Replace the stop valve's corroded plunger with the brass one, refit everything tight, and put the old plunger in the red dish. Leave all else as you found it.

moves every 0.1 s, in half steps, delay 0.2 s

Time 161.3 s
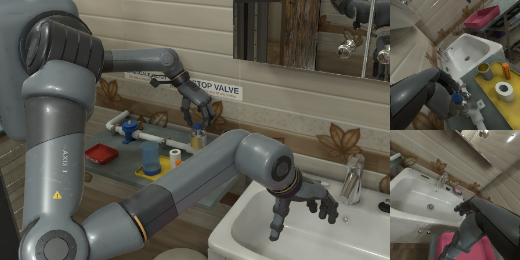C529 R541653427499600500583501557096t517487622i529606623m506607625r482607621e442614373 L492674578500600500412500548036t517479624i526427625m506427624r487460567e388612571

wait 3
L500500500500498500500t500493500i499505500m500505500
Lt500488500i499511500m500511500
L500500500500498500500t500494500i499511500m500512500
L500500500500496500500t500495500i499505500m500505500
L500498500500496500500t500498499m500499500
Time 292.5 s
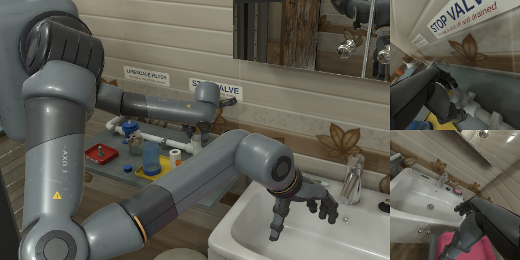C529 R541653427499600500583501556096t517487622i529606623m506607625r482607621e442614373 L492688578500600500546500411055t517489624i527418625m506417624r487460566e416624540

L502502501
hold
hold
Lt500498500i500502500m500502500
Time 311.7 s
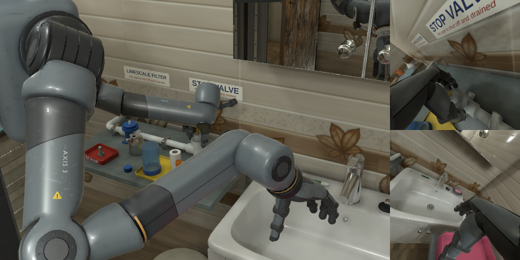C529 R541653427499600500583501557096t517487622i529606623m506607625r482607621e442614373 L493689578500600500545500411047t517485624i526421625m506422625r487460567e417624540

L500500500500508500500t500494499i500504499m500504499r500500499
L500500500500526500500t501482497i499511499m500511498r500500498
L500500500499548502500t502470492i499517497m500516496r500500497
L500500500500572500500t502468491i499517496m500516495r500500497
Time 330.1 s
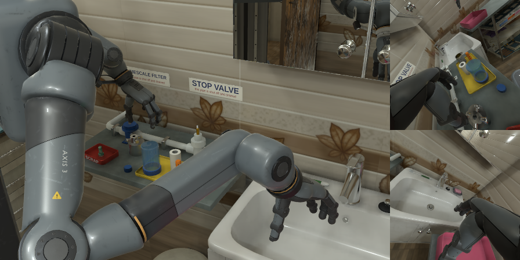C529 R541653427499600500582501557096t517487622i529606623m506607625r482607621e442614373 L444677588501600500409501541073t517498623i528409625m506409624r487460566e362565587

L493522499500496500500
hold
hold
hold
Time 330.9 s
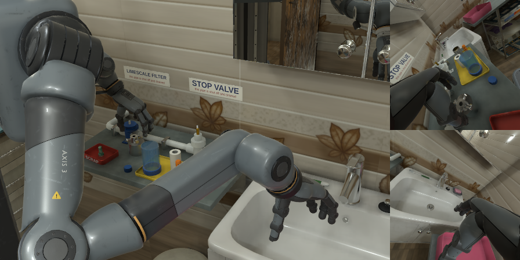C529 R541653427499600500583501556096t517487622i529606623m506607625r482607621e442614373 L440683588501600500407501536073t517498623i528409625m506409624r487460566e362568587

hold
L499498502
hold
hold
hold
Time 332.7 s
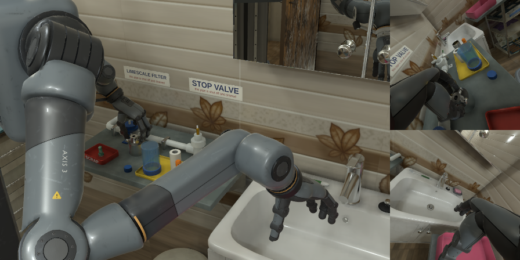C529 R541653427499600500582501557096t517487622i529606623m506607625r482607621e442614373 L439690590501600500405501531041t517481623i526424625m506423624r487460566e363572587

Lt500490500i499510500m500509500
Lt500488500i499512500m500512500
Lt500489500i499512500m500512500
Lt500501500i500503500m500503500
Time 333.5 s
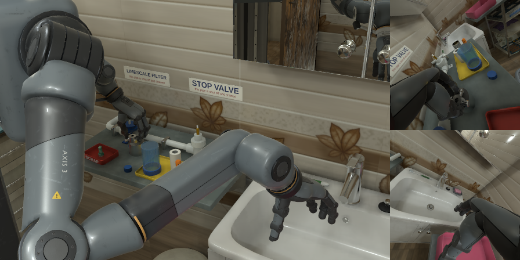C529 R541653427499600500583501556096t517487622i529606623m506607625r482607621e442614373 L439690590500600500405500531031t517478623i525431625m506431625r487460566e363572587

Li499508498m500508498r500500497
Lt501486497r500500497
Lr500500497
Lr500500497
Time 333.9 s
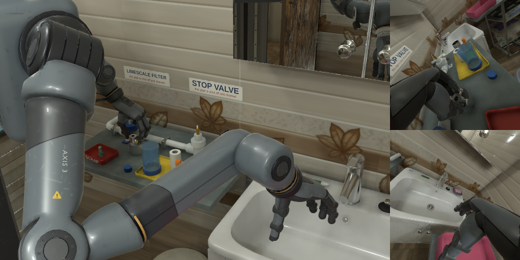C529 R541653427499600500583501557096t517487622i529606623m506607625r482607621e442614373 L439690590500600500405501531029t517476623i526431624m506430624r487460562e363573587

hold
Lr500499497
hold
hold
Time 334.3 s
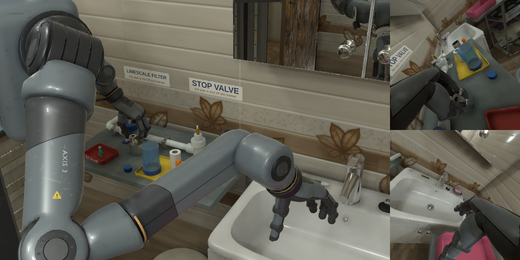C529 R541653427499600500583501557096t517487622i529606623m506607625r482607621e442614373 L439690590500600500405501531029t517476623i526431624m506431625r487460559e363573587

L500496500
L500494500r500499499
L501494498
hold
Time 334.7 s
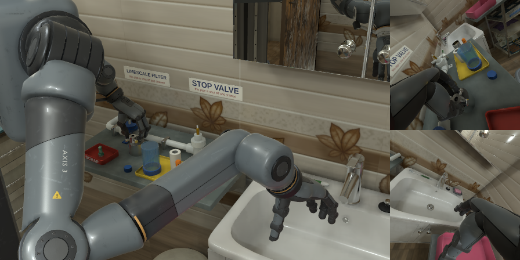C529 R541653427499600500583501557096t517487622i529606623m506607625r482607621e442614373 L439690590501600500405501531029t517476623i526431624m506431625r487459557e363572587

L504498498
L507498498
L510498497
L508498496
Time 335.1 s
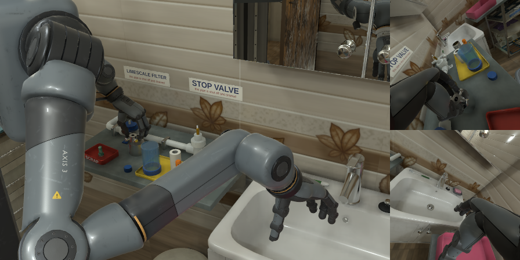C529 R541653427499600500583501557096t517487622i529606623m506607625r482607621e442614373 L440689590500600500405500531029t517476623i526431624m506431625r486458557e363572587

L505500497
L504502498
L501504498
L500504500
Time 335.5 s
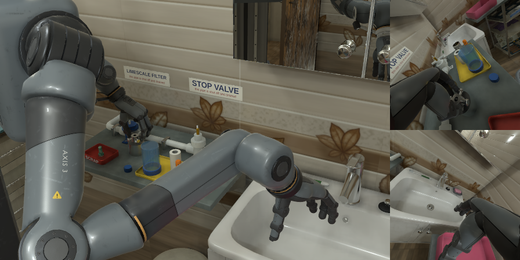C529 R541653427499600500583501557096t517487622i529606623m506607625r482607621e442614373 L441689589500600500405500531029t517476623i526431624m506431625r486458557e364572587

hold
L500500500
hold
hold
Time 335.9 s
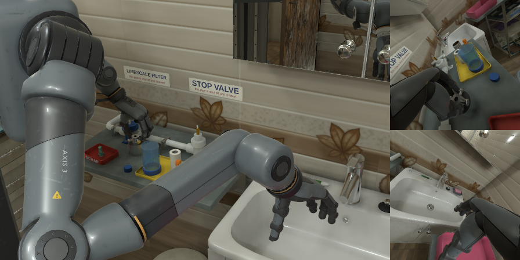C529 R541653427499600500583501557096t517487622i529606623m506607625r482607621e442614373 L441690589500600500405500531029t517476623i526431624m506431625r486458557e365572587

L500500500t500493499i500504500m500504499
Lt500501500i500501500m500501500
Li500499500m500499500
Lt500501500i500498500m500498500
Lt500501500i500497500m500497500
Lt500502500i500497500m500497500
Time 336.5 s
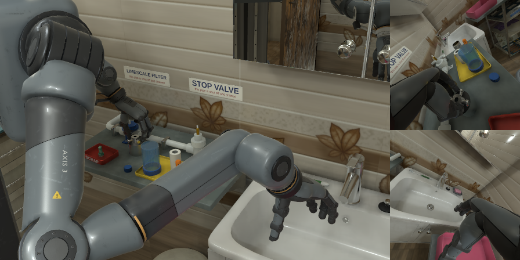C529 R541653427499600500583501557096t517487622i529606623m506607625r482607621e442614373 L441690589500600500405500531032t516478623i526430625m506430625r486458557e365573587

Lt500508500i501491500m500491500r500501504
Lt500514500i501486500m500487500r500501505
Lt500518500i502483500m500483500r500501505
Lt500513500i501487500r500501506
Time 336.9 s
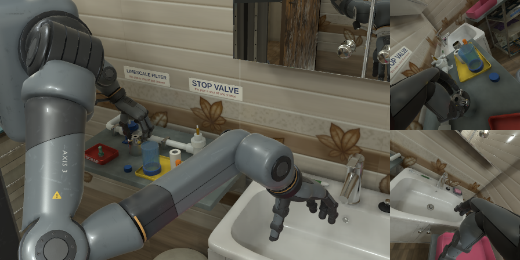C529 R541653427499600500583501557096t517487622i529606623m506607625r482607621e442614373 L441690589500600500405500531042t516482623i526424625m506423625r487458558e365572587

Lr500501505
hold
Lr500500502
hold
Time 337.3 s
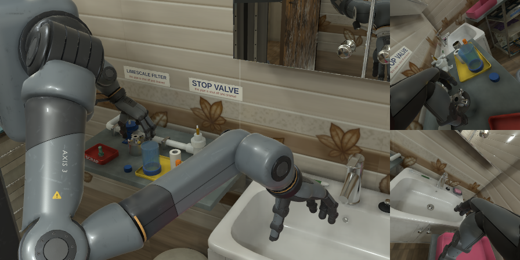C529 R541653427499600500583501557096t517487622i529606623m506607625r482607621e442614373 L441690589500600500405500531073t516498623i528409625m506409625r487460566e365572587

L498494499
L497480500
L496472502
L494470501e496468502
L496476499e499476502
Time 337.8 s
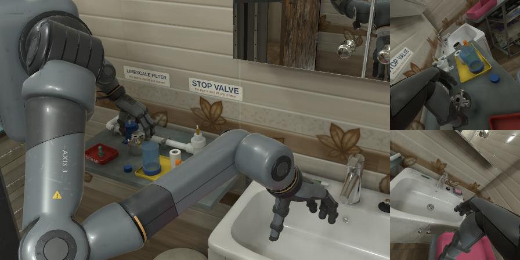C529 R541653427499600500583501556096t517487622i529606623m506607625r482607621e442614373 L441687589500600500405500531073t516498623i528409625m506409625r487460566e364571587

hold
hold
hold
hold
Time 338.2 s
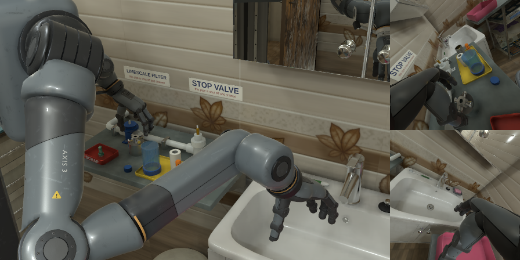C529 R541653427499600500583501557096t517487622i529606623m506607625r482607621e442614373 L440683589501600500405500531073t516498623i528409625m506409625r487460566e363566587

hold
L498512499
L498526499
L498538499
L499544502
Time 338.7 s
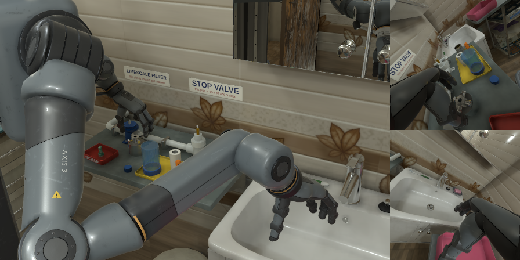C529 R541653427499600500583501557096t517487622i529606623m506607625r482607621e442614373 L440685589500600500405500531073t516498623i528409625m506409625r487460566e363567587

L500544500
L502540501
L500532500
L498524499
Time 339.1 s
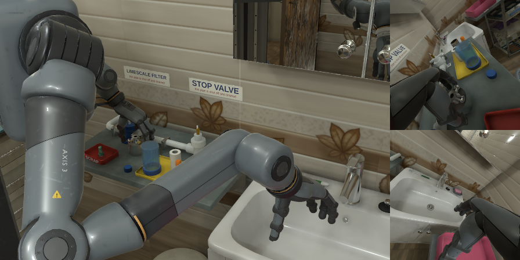C529 R541653427499600500583501557096t517487622i529606623m506607625r482607621e442614373 L440695589500600500405501531073t516498623i528409625m506409625r487460566e365575587

L500512500
hold
hold
hold
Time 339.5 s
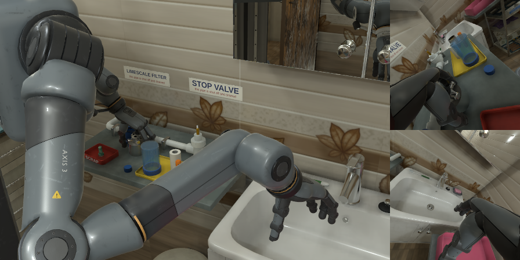C529 R541653427499600500583501557096t517487622i529606623m506607625r482607621e442614373 L440699589500600500405501531073t516498623i528409625m506409625r487460566e366580586

L500500500
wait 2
Lt501493500i500505500m500505500
Lt501488500i499510500m500511500
Lt500487500i499511500m500512500
Lt500490500i499511500m500511500
Lt500492500i500503500m500503499
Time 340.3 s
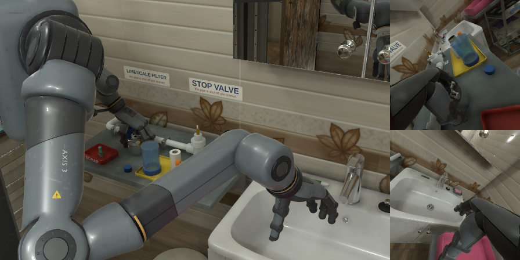C529 R541653427499600500583501557096t517487622i529606623m506607625r482607621e442614373 L440699589501600500405501531055t517488623i527417625m506418625r487460566e366580586

Lt501481497i500507499m500507497r500500497
Lt503469493i499512498m500513496
Lt503468492i499515498m500515496
Lt503467491i499518497m500518495r500500497
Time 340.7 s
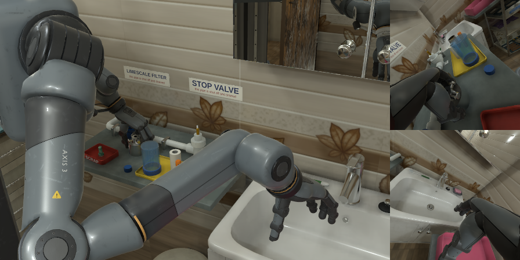C529 R541653427499600500583501557096t517487622i529606623m506607625r482607621e442614373 L440699589500600500405500531048t517484623i527420625m506420624r487460565e366580586

Lt503470492i499517497m500518496e489508494
Lt503473494i499516498m500516497r500500497e477518487
Lt502476495i499513498m500514497r500500497e472522483
Lt502480496i499511499m500511498e474526482
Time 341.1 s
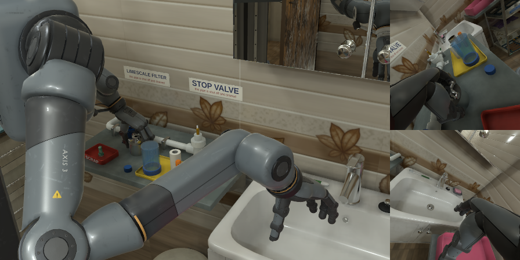C529 R541653427499600500583501556096t517487622i529606623m506607625r482607621e442614373 L440699589500600500405500531047t516483623i527420625m506420624r487460562e365581585

Lt502483497i499509499m500509498r500499497e475528480
L501500498t502486498i499507499m500508498e475530477
L501492498t501487498e473520479
L498478499r500499499e482502491
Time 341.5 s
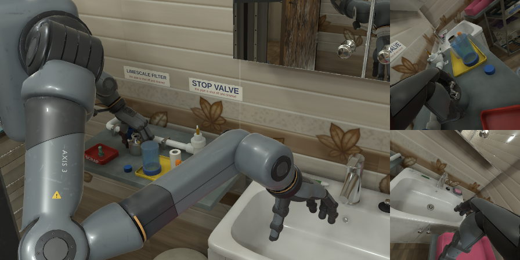C529 R541653427499600500583501557096t517487622i529606623m506607625r482607621e442614373 L440699589500600500405500531048t517484623i527420625m506420625r487459558e359587581

L503460500500498500500t501483497i499508499m500509498e486480502
L511446499500492500500t502480497i499509499m500510498r500499499
L525436494500484500500t502478496i499510499m500511498
L544432489500480500500
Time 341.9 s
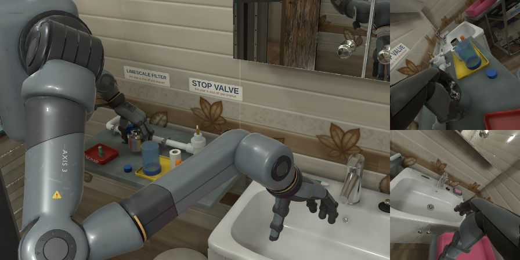C529 R541653427499600500582501557096t517487622i529606623m506607625r482607621e442614373 L441693589500600500404500529048t517485623i527421625m506420624r487458557e355587579

L562434486500480500500
L575440483500478500500
L580448482501478498500
L584452485501478498500
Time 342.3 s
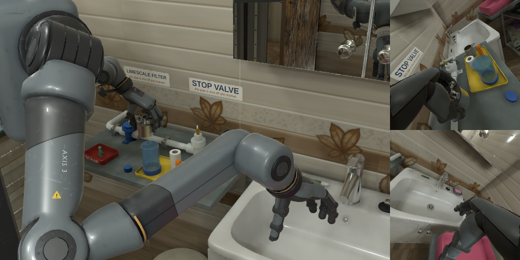C529 R541653427499600500582501557096t517487622i529606623m506607625r482607621e442614373 L451679587500600500401500515048t517485623i527421625m506421625r486457556e353582580

L586452484500478500500t502480497
L585452483500478500500
L586456481500478497500
L586462481500478497500
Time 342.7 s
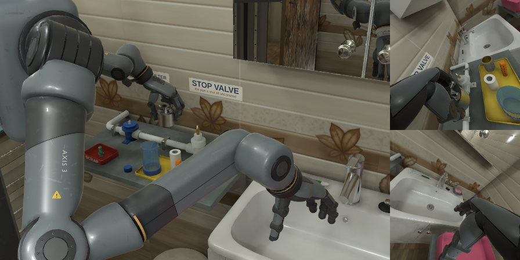C529 R541653427499600500583501556096t517487622i529606623m506607625r482607621e442614373 L470668583499600500400499498048t517485623i527421625m506421625r486457556e359593578

L579478484500480500500
L567500487500484500500
L546518490501488498500
L522530495501490498500
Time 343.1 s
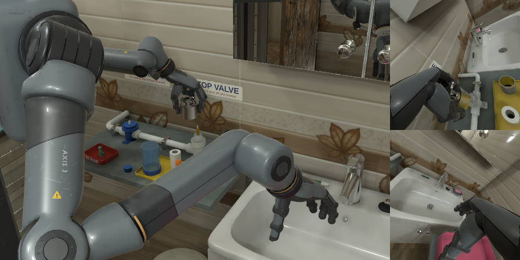C529 R541653427499600500583501556096t517487622i529606623m506607625r482607621e442614373 L488662579500600500402500482048t517485624i526421625m506421625r486457556e373604576

L505524497500492500500
L498510499
L497502500501500498500
hold
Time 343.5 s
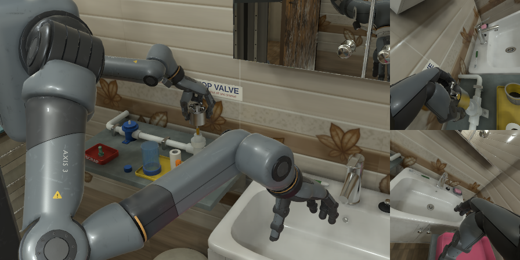C529 R541653427499600500583501556096t517487622i529606623m506607625r482607621e442614373 L493667578500600500403500475048t517485624i526421625m506421625r486457556e379610573

hold
hold
L501506498
L501516498
L501524498
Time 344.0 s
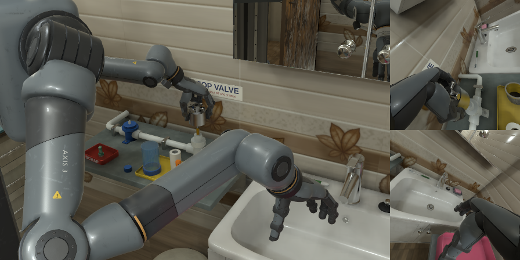C529 R541653427499600500583501557096t517487622i529606623m506607625r482607621e442614373 L493667578500600500403500476048t517485624i526421625m506421625r486457556e379610572

L500530500
L500536500
L499540502
L498542499
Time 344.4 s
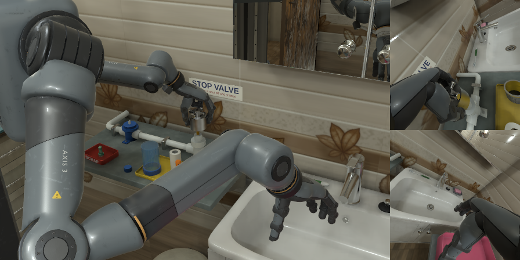C529 R541653427499600500582501557096t517487622i529606623m506607625r482607621e442614373 L493673578500600500403500476048t517485624i526421625m506421625r486457556e380613570

L498542499t501480497i499509499m500510498
L500538500
L500530500
L500524500
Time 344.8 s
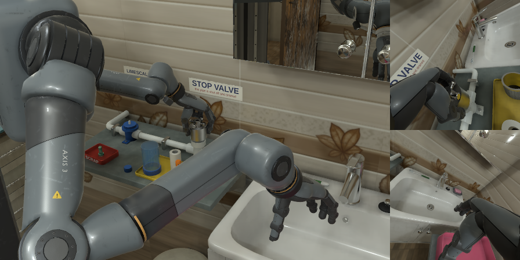C529 R541653427499600500583501557096t517487622i529606623m506607625r482607621e442614373 L493682578500600500403500476048t517485624i527421625m506421625r486457556e381615568

L500520500
hold
Lt502481497i499508499m500509498
L500502500
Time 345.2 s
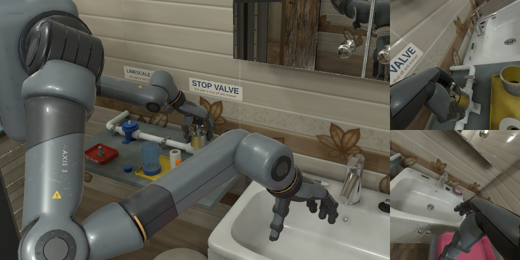C529 R541653427499600500582501557096t517487622i529606623m506607625r482607621e442614373 L493688578500600500403500476048t516485624i526421625m506421625r486457556e382617566

Lt503481497
hold
hold
Lt501490499i500504500m500505499
L500502500500498500500t499500500i500501500m500501500
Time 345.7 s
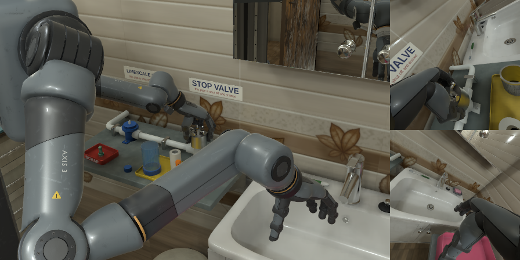C529 R541653427499600500582501557096t517487622i529606623m506607625r482607621e442614373 L493688578500600501403501476048t516485624i526421625m506421625r486457556e382617566

Lt500501500i500499500m500499500
L500498500500502500500t500501500i500498500m500498500
L500482500t500501500i500497500m500497500
L500464500t500502500i500497500m500497500
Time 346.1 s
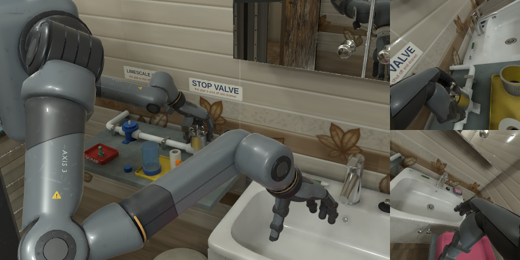C529 R541653427499600500583501556096t517487622i529606623m506607625r482607621e442614373 L493688578500600501403500475051t516487624i527420625m506420625r486457556e382617566

L500444500t500509500i501492500m500492500r500501504
L498428499500498500500t501512500i501491500m500491500r500502506
L494416498500486500500t501509500r500502508
L482416494499474502500e479490507
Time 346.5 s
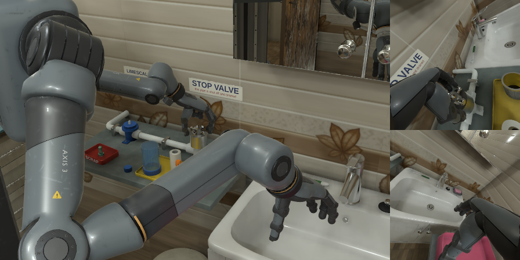C529 R541653427499600500583501556096t517487622i529606623m506607625r482607621e442614373 L493678578501600501403501476062t516492624i527414625m506414625r487458558e381615568

L457430486499468502500r500500504e461496497
L434454481500466500500e444502484
L417486475500464500500t500499500r500500502
L411514473500464500500t500499500
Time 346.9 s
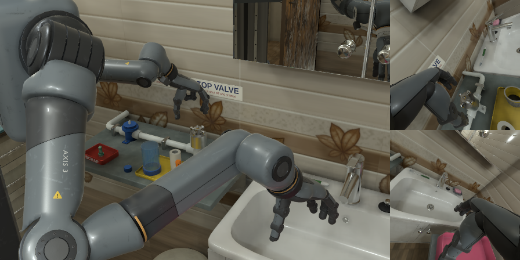C529 R541653427499600500583501556096t517487622i529606623m506607625r482607621e442614373 L486662576500600500410500457073t517499624i528409625m506409625r487460565e375613569

L410528475500466500500
L411534473500466500500
L413536472499464502500e435506446
L413536474500464503500e440502447
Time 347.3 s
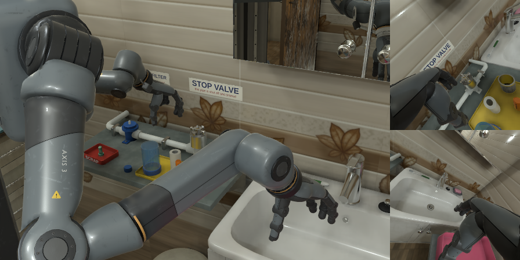C529 R541653427499600500582501557096t517487622i529606623m506607625r482607621e442614373 L466664571501600500424501434073t517498624i528409625m506409625r487460567e359615561

L416540477502466501500e445500444
L419548477500466500500e450498440
L431560478499466502500e466504440
L442570482499466502500e482510445
